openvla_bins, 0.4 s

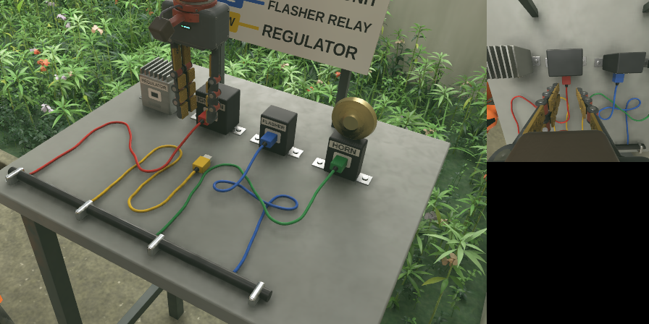R -75 -94 819, -3 78 62, 87 32 -37, 37. Camera 509, 4 -79 -62

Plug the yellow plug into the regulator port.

129 152 95 127 126 128 76
